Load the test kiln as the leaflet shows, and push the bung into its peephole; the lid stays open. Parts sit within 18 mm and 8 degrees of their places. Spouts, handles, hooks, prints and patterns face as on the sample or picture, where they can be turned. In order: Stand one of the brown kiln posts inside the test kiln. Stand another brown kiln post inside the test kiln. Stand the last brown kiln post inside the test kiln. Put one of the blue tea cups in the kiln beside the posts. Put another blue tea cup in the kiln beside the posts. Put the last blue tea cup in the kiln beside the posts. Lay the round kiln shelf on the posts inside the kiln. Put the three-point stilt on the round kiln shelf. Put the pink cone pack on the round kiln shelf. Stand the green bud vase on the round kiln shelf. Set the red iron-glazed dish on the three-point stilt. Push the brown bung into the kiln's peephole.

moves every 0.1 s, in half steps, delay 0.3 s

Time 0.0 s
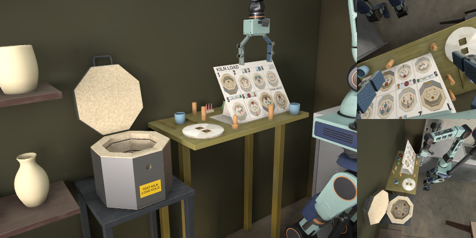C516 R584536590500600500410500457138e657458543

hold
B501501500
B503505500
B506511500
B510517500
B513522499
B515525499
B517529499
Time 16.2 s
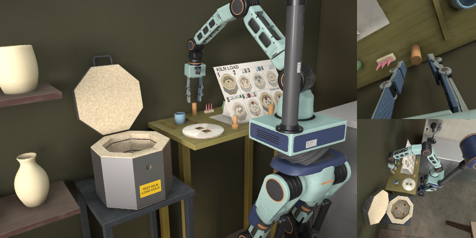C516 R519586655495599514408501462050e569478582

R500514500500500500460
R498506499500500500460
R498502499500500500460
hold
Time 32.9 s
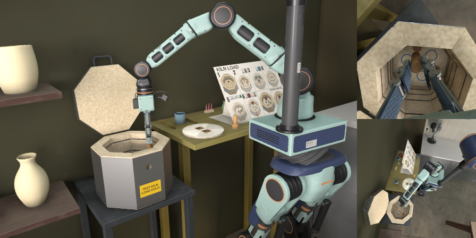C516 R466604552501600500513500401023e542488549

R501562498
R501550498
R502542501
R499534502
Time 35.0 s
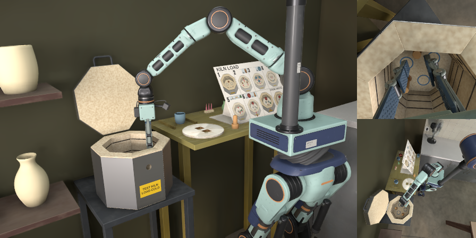C516 R466607552500600500511500401036e540490550

R533420557500520500500
R541432569500522500500
R549448578501524498500
R551464585501524498500
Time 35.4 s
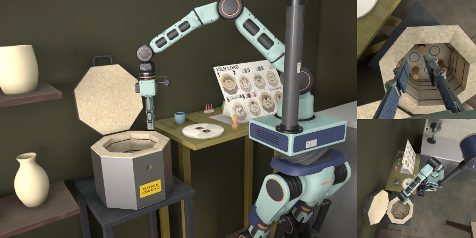C516 R470585558500600501498501400036e550480549

R553480589500526500500
R555492590500526500500
R558498593501528498500
R556500592501528498500
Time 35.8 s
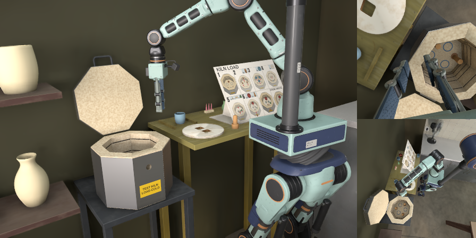C516 R480573574499600501480501402036e560473553

R558500593502530501500
R557500590502528501500
R559500594500530500500
R557500590501530498500
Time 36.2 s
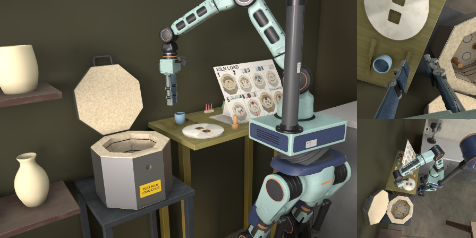C516 R493572594499600501460501408036e567470558

R559500589503530500500
R560500587502528501500
R561500588502528501500
R565500591501530498540
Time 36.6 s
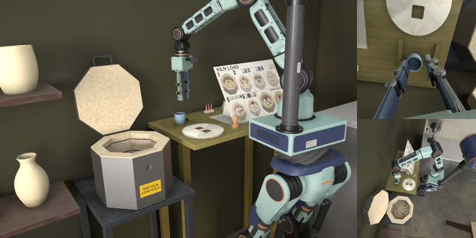C516 R506572614499600502440501420036e571469564

R566500587500528500540
R565502584502528501540e504510527
R570500585503528500500
R568500581503526500500
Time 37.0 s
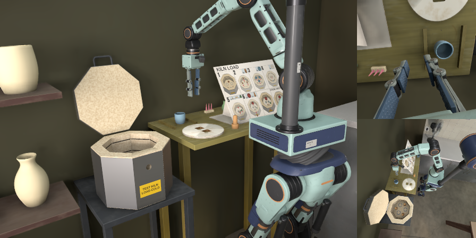C516 R519571634499600502424501435039e573470570

R574500580502524501500
R575500576502522501500
R577500573500522500500
R580500573501522498500
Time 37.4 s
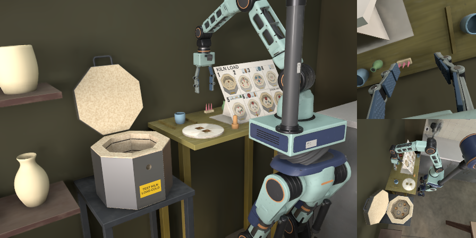C516 R534572652499600503412501452079e574473577

R581504571503518500500
R583510570502516501500
R584520568500516500500
R576532562500512500500
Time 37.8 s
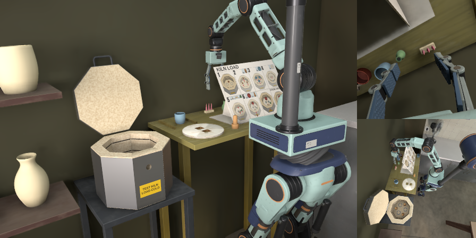C516 R551572668499600503406500467079e578476586

R562550550503506500500
R543560536503502500500
R524552521
R508534509
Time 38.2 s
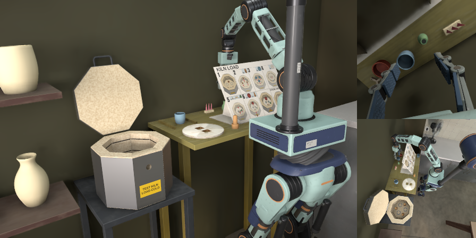C516 R569576683499600503402500478079e582482597

R500516500
hold
hold
hold
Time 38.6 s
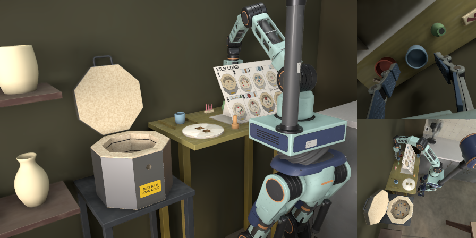C516 R575586688499600504402500479079e584487603

R500508500
R500518500
R500528500
R500532500
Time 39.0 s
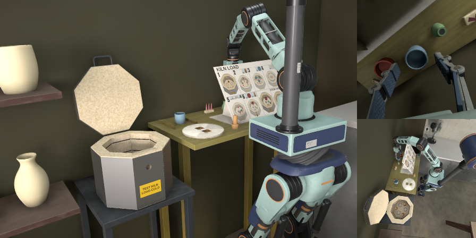C516 R575587688499600504402500479078e583487603

R500528500
R500520500500500500460
R500512500500500500460
R500506500500500500460
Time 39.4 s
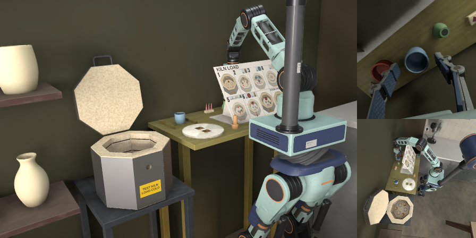C516 R575592688500600504402500479078e583489604

R500502500500500500460
R500500500500500500460
R500500500500500500490
R500500500500500500490
